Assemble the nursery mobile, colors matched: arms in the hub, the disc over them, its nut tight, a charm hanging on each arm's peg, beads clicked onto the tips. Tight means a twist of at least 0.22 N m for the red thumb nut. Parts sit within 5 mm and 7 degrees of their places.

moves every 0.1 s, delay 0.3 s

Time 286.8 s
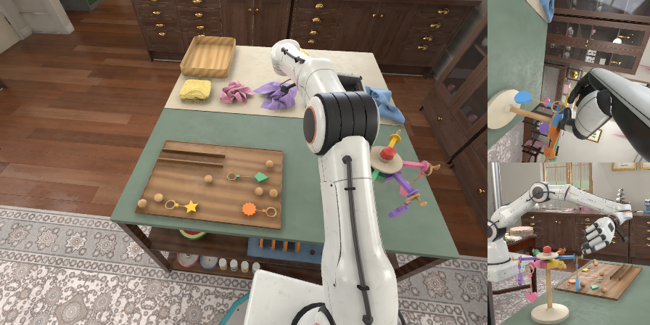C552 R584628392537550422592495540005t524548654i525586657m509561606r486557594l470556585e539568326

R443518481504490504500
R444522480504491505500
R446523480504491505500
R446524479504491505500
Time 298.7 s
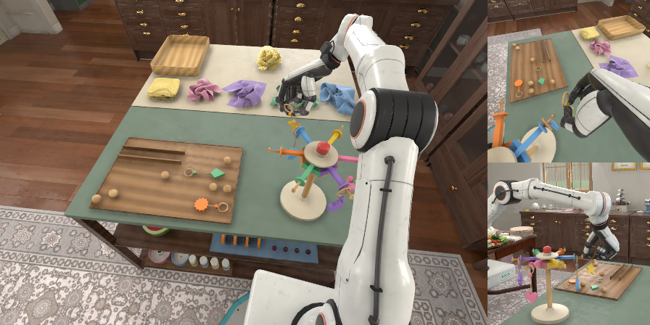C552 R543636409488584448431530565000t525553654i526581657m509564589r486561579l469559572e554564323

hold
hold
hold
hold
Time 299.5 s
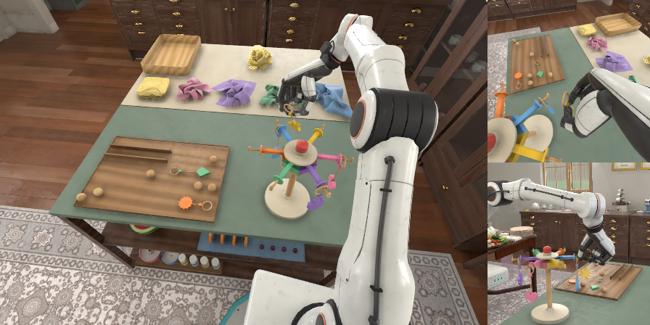C552 R543636409488584447431531565000t525553654i526581657m509564589r486561579l469559572e557564323

R532497496500498513500
R548499493500499518500t500506497i501494496
R553501489500499521500t500507497i501492496
R550505484499499520500t501509496i502491495
R539509481498499516500t501510495i502490495
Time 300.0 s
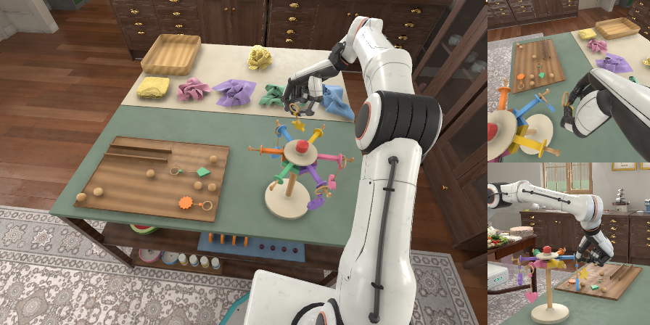C552 R549635409481583447427524564000t525553654i526581657m509564589r486561579l469559572e562567324

R521511481498499510500t501511495i502488494
R506511484499499505500t502513494i503487493
R499506490499499502500
Rt502511495i502489494
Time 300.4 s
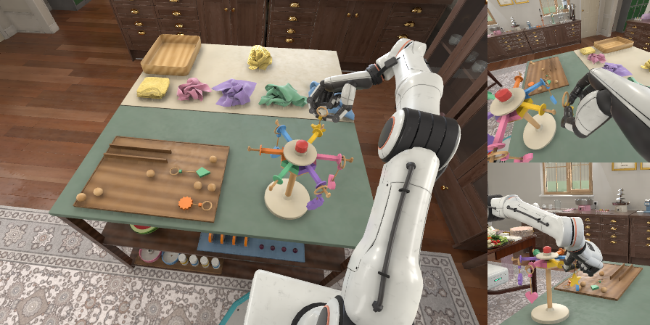C552 R565636404462576448423505563000t525553654i526581656m509564589r486561579l469559572e577578325

R500501499t502510495i501490494
Rt501505498i500494497
Rt501504498i500495497
hold
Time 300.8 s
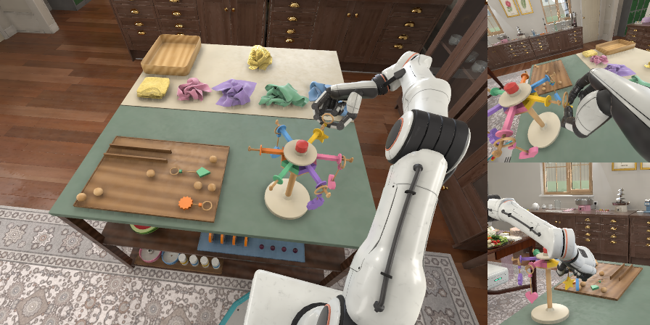C552 R569639399457573447422500563000t524554654i527581656m509564589r486561579l469559572e579577324

R499500499
R499500500i501495498
hold
hold
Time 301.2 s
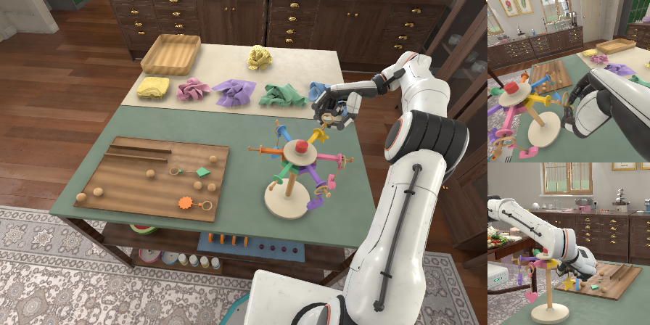C552 R569639399457573446422500563000t525553654i526581656m509564589r486561579l469559572e579578324

hold
hold
hold
hold
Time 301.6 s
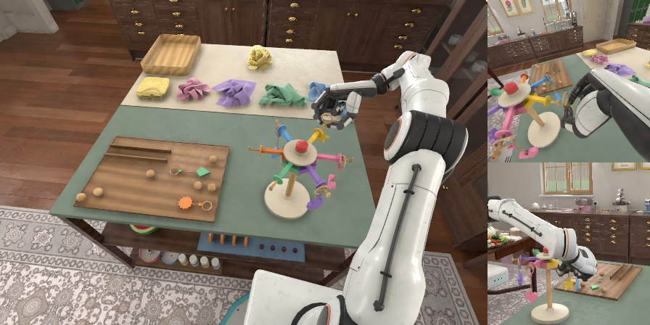C552 R568639399457573446422500563000t525553654i526581656m509564589r486561579l469559572e579578324

R497505493501500503500
R493510487502500505500
R490510484t501506498i501494497
R489507485500500501500t501508497i501493496
R490506486t501509496i501491495
R492508488t501508497i501492496
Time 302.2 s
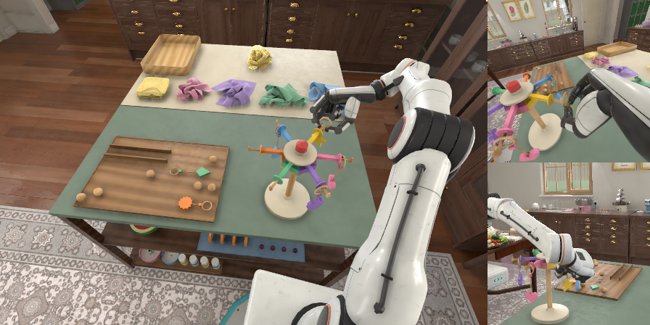C552 R566642395454571447422496563000t525553654i526581656m509564589r486561579l469559572e578575323

R494508492t501505498i501494498
R496508494i501495498
R498505496
hold
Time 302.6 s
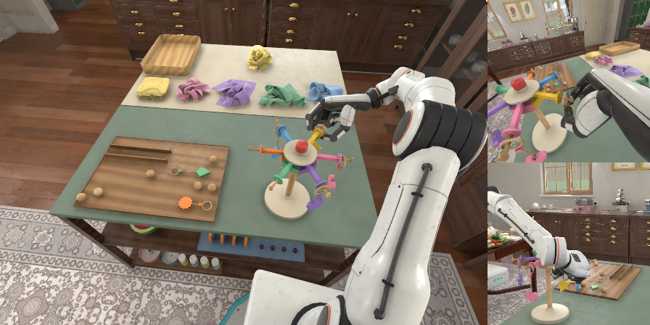C552 R562645390454571447422496562000t525553654i526581656m509564589r486561579l469559572e576569320

hold
Rt500502499i500497499
Rt499500500i500499500
Rt500499500i500501500
Rt500499500i500502500
